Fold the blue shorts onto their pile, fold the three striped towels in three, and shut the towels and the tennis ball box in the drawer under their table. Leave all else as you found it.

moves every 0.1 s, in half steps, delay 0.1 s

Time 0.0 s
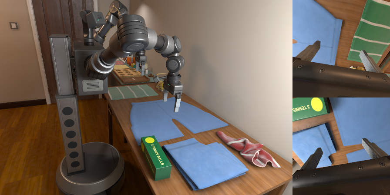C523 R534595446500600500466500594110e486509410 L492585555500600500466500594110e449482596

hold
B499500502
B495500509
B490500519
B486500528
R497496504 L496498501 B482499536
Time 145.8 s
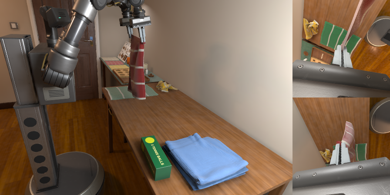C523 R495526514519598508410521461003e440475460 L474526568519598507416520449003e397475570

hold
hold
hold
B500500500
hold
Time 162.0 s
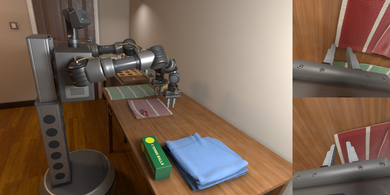C523 R548633520499600500405499468028e511538471 L531633573499600500405499468030e467542582

hold
hold
hold
hold
hold
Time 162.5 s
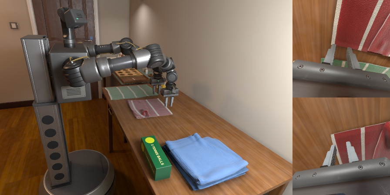C523 R545632518500600500405500468028e510539472 L528632572500600500405500468030e467544581

hold
hold
hold
R489504494
R468500487
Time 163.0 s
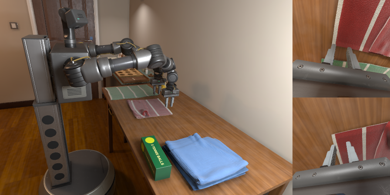C523 R546632518500600500405500468028e511539472 L528632572500600500405500468030e467544581

R447496477500498500500
R435496473
R432500471500498500500
R434502471500498500500
R434502471e502486464
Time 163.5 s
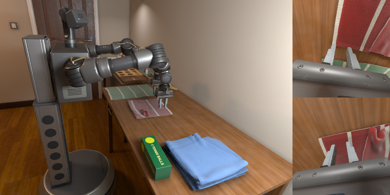C523 R532632513500600500406500467028e512536461 L528632572500600500405500468030e467544581

R432500473500498502500
R428504470
R428512470
R449526478
R470538487
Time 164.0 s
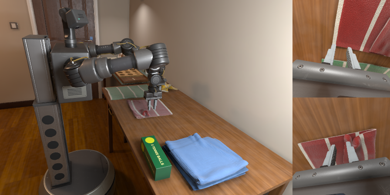C523 R514633506500600500406500466028e513534452 L528632572500600500405500468030e467544581

R487544496
R496544499
R500526500
R500510500
hold
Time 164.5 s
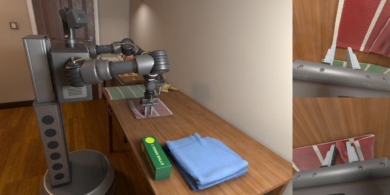C523 R510643504500600500406500466028e515541452 L528632572500600500405500468030e467544581

hold
hold
hold
R500498500500500500493
hold
hold
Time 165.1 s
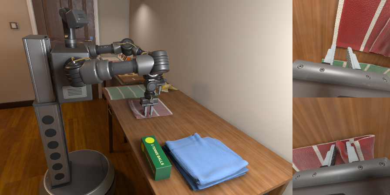C523 R510643504500600500406500466023e515541452 L528632572500600500405500468030e467544581

hold
hold
hold
R498500500500500500493
hold
hold
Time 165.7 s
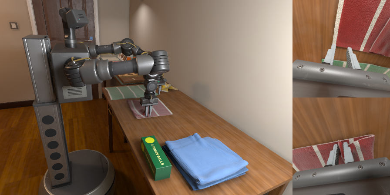C523 R510643504500600500406500466014e515541452 L528632572500600500405500468030e467544581

R500500500
R500500500500500500494
hold
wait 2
R500500500500500500495
hold
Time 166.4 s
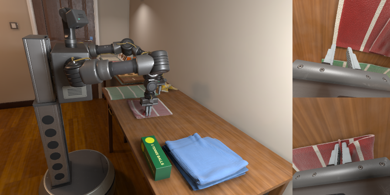C523 R510643504500600500406500466007e515541452 L528632572500600500405500468030e467544581

hold
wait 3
R506486501
R512472502e494472501
R515470505497500506500e495476503
R517476507494500513500e496486510
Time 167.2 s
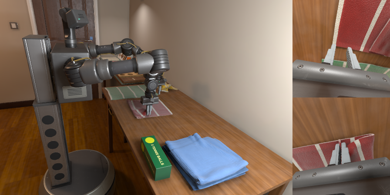C523 R511640504499600500406500466004e514539452 L528632572500600500405500468030e467544581

R521484507493500521500
R523488506490500523500
R515492505493500515500
hold
hold
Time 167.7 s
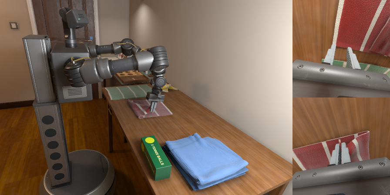C523 R516636506484599494407483466004e513538457 L528632572500600500405500468030e467544581

hold
R500500500500500502500
hold
R500500500500500500511
R500498500
